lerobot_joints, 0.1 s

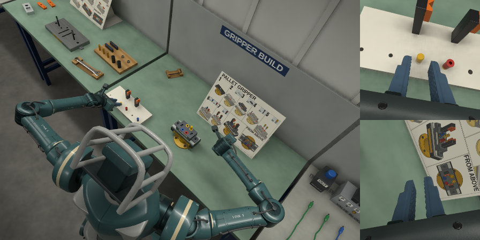R joints 94 59 -96 117 53 -68 1, 541 -244 175, 66 -2 -75, 68 -41 61, 14. L joints 96 77 -122 99 -104 19 14, 540 397 65, 69 -22 -69, -30 -95 0, 26. Torso joints 463. Base. Camera -185 -212 1253, 55 17 -82, 44 -89 11
{"right_j1.pos": 93.9, "right_j2.pos": 58.6, "right_j3.pos": -95.9, "right_j4.pos": 116.6, "right_j5.pos": 52.8, "right_j6.pos": -68.0, "right_j7.pos": 1.0, "right_grip.pos": 13, "left_j1.pos": 96.3, "left_j2.pos": 76.6, "left_j3.pos": -121.7, "left_j4.pos": 98.8, "left_j5.pos": -103.9, "left_j6.pos": 18.5, "left_j7.pos": 13.8, "left_grip.pos": 24, "t1.pos": 463.1, "forward.pos": 0.0, "left.pos": 0.0, "turn_left.pos": 0.0}

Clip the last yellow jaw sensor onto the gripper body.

{"right_j1.pos": 93.9, "right_j2.pos": 58.6, "right_j3.pos": -95.9, "right_j4.pos": 116.6, "right_j5.pos": 52.8, "right_j6.pos": -68.0, "right_j7.pos": 1.0, "right_grip.pos": 13, "left_j1.pos": 93.7, "left_j2.pos": 72.6, "left_j3.pos": -121.5, "left_j4.pos": 95.0, "left_j5.pos": -104.5, "left_j6.pos": 16.0, "left_j7.pos": 15.7, "left_grip.pos": 24, "t1.pos": 463.1, "forward.pos": 0.1, "left.pos": 0.0, "turn_left.pos": 0.0}
